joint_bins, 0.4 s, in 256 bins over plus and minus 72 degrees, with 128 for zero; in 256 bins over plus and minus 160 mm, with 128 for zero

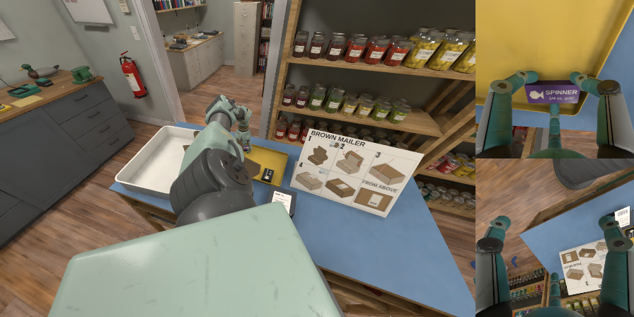R joints 109 18 -84 96 -114 124 128, 452 -32 425, 0 0 -100, 0 100 0, 142, tips 0 -82 147, 71 41 147, -71 41 147. L joints 45 76 -92 39 -74 63 118, 265 761 20, 1 1 -100, -100 -5 -1, 60, tips 0 36 148, 33 -19 148, -34 -20 146. Torso joints 483. Base. Head 75 47. Camera 46 80 699, 18 66 -73, 96 -27 0

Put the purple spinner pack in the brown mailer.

128 128 128 128 128 128 128 255 128 128 128 128 128 128 128 128 128 128 128 128 128 128 128 128 68 128 119 128 125 131 128 128 128 129 128 128 128 128 128 128
